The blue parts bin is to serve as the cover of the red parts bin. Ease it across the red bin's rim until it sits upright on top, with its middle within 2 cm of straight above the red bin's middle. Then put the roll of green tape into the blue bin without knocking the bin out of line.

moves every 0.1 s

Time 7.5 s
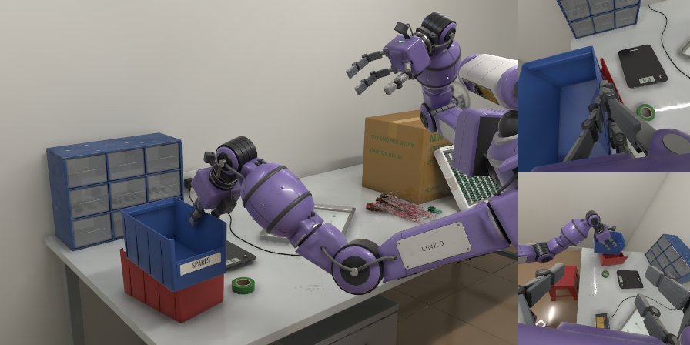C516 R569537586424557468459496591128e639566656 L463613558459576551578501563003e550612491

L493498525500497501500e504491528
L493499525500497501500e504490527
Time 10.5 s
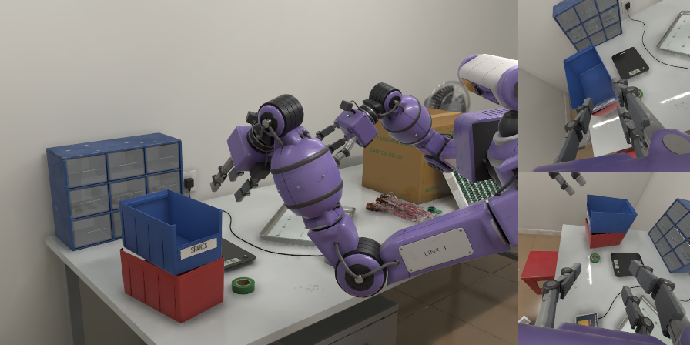C516 R541591601428565476464495593084e644597654 L485583535455570555586517549042e550614489

R470542492503504495500 L524483454498511505500e489496430
R469540488504504495500 L525482455499511505500e494492435
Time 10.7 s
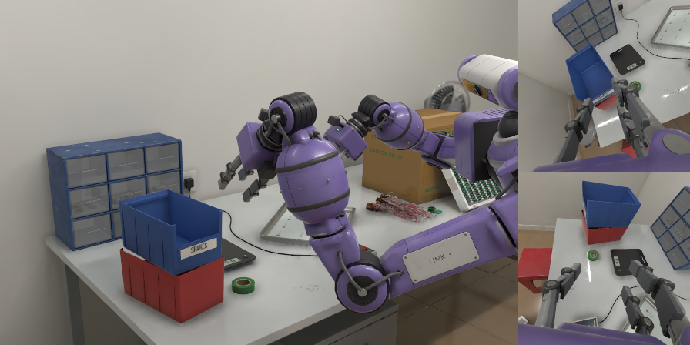C516 R535600599431569479467494594084e641594655 L490580525456569557588521542042e548614474

R469539485504505496500 L525482456499510505500e498490438
R468537482503505495500e457496494 L524481456499510505500e502487437
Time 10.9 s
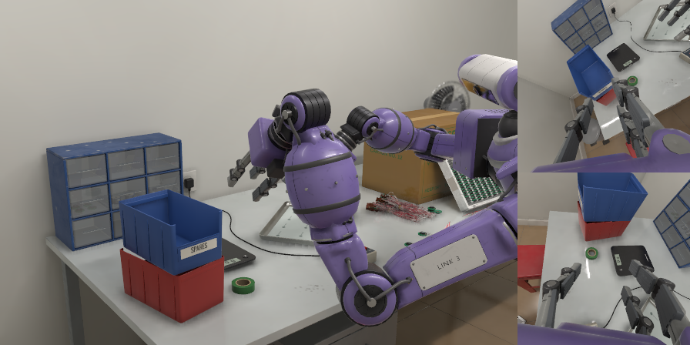C516 R528609596433572484470493595084e633589655 L495576515457568560590526536042e547612460

R468535480503505495500e449515487 L524480456499509504500e507483436
R467534478504505495500 L525479457499508504500e511479435
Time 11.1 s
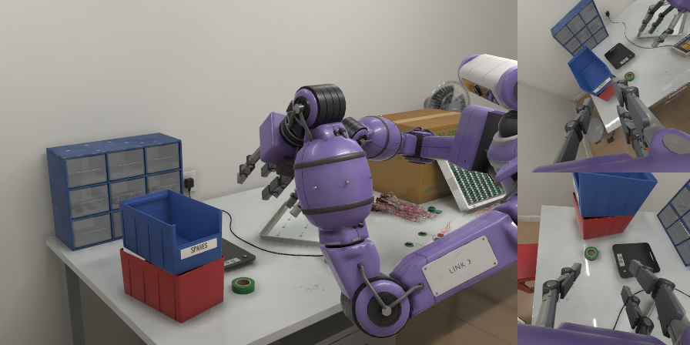C516 R522615593435575487472492596084e622593652 L499572508458567561591529531042e549609446

R467534476504505494500 L526478458499508504500e517477435
R468533476504505494500 L527478458500507503500e522474437
